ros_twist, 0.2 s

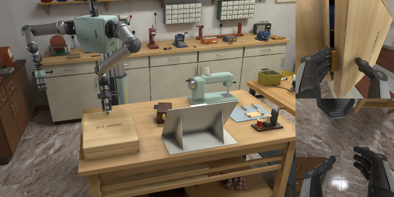R 418 -300 960, 1 0 -100, 72 70 1, 45, tips 0 -32 145, 23 31 147, 0 30 147, -23 30 146. L 478 353 898, 45 36 -82, 63 53 58, 53, tips 0 36 145, 23 -34 147, 0 -35 147, -23 -34 147. Base. Camera 1675 1316 1675, -80 -44 -41, -46 89 -4

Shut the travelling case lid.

right_twist: {linear: {x: 0.000, y: 0.000, z: 0.000}, angular: {x: 0.00, y: 0.00, z: 0.00}}
right_gripper: {position: 0.044}
right_thumb: {thumb_x: 0.000, thumb_y: 0.000, thumb_z: 0.000}
right_index: {index_x: 0.000, index_y: 0.000, index_z: 0.000}
right_middle: {middle_x: 0.000, middle_y: 0.000, middle_z: 0.000}
right_ring: {ring_x: 0.000, ring_y: 0.000, ring_z: 0.000}
left_twist: {linear: {x: -0.008, y: -0.008, z: -0.097}, angular: {x: 0.06, y: -0.11, z: -0.04}}
left_gripper: {position: 0.052}
left_thumb: {thumb_x: 0.000, thumb_y: 0.000, thumb_z: 0.000}
left_index: {index_x: 0.000, index_y: 0.000, index_z: 0.000}
left_middle: {middle_x: 0.000, middle_y: 0.000, middle_z: 0.000}
left_ring: {ring_x: 0.000, ring_y: 0.000, ring_z: 0.000}
cmd_vel: {linear: {x: 0.000, y: 0.000}, angular: {z: 0.00}}
